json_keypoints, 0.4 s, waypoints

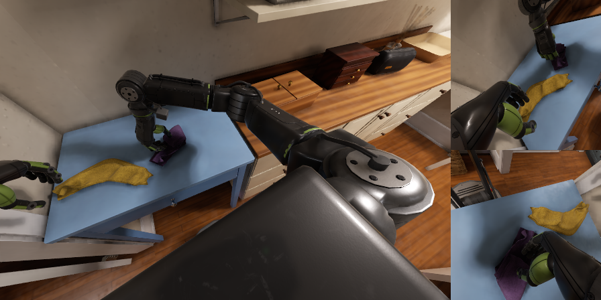R 489 -24 180, 17 -44 -88, -31 83 -47, 29, tips 15 25 125, 21 69 125, 4 69 125, -12 67 122, -28 70 109. L 403 267 285, 0 1 -100, -84 54 0, 41, tips 15 -19 124, 21 -75 125, 4 -74 125, -13 -75 122, -28 -77 109. Base. Camera 81 -35 640, 46 -29 -84, -53 -85 0
{"right": {"points": [468.7, 28.9, 286.3, 496.5, -43.7, 191.7, 481.3, -3.6, 168.9], "thumb": [14.6, 25.1, 124.5], "index": [21.1, 68.8, 125.0], "middle": [3.7, 68.6, 125.0], "ring": [-12.4, 67.3, 121.9], "little": [-27.8, 70.1, 109.1]}, "left": {"points": [402.6, 266.7, 404.8, 377.1, 283.7, 284.8, 428.3, 251.0, 284.7], "thumb": [15.1, -18.8, 124.3], "index": [21.2, -74.8, 124.9], "middle": [4.4, -74.2, 125.5], "ring": [-12.8, -75.0, 122.0], "little": [-28.0, -76.7, 109.4]}, "base": [0.0, 0.0, 0.000]}

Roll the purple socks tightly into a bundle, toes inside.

{"right": {"points": [501.5, -56.4, 324.7, 511.5, -82.7, 205.6, 494.5, -38.1, 203.9], "thumb": [14.5, 24.6, 124.5], "index": [21.1, 68.4, 124.9], "middle": [3.8, 68.3, 124.9], "ring": [-12.4, 68.6, 121.9], "little": [-27.7, 70.5, 109.6]}, "left": {"points": [402.5, 266.0, 404.9, 377.0, 283.2, 285.0, 428.3, 250.5, 284.8], "thumb": [14.9, -18.1, 124.1], "index": [20.8, -74.7, 124.8], "middle": [4.6, -74.4, 125.4], "ring": [-12.7, -75.1, 121.9]}}
